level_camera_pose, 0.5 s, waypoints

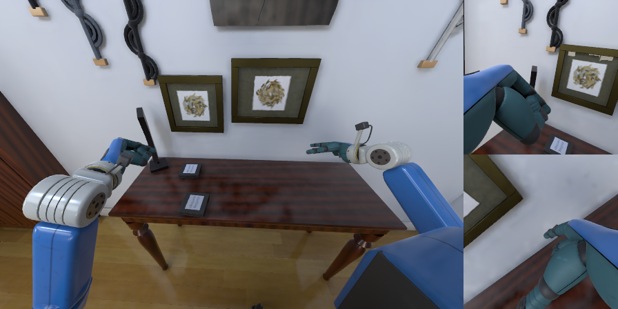R 304 332 502, -84 35 42, 53 36 77, 92, tips 14 -27 117, 22 117 119, 6 44 75. L -234 253 372, 43 51 74, 70 34 -63, 0, tips 21 -44 81, 17 -48 124, 6 -43 74. Base. Head -16 35. Camera 550, 0 58 81, 100 0 0
R576583375416535542553536577092t500500500i500500500m500500500 L441563343543551574570534437000t500500500i500500500m500500500 B500500500 E500500

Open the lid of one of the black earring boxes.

R536604395409529530539532587092 L441563343543551575570534437000m500500501
